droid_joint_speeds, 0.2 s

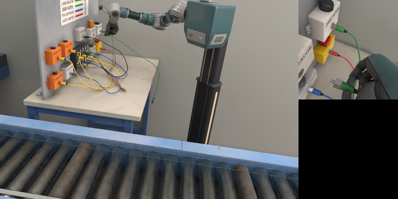R joints -44 60 58 99 37 -100 120, 255 -691 1050, 34 -13 -93, -71 -69 -16, 1, tips 19 35 106, 18 57 108, 6 45 62, -10 43 56, -22 42 51. Torso joints 802. Base. Camera 1139 988 1486, -56 -71 -43, -81 58 9

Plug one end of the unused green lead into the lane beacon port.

[0.09, 0.11, -0.20, -0.21, 0.01, 0.14, 0.06, 1.00, 0.000, 0.000, 0.000, 0.000, 0.000, 0.000, 0.000, 0.000, 0.006, 0.000, 0.000, 0.000, 0.000, 0.000, 0.000, 0.009, 0.000, 0.000, 0.00]
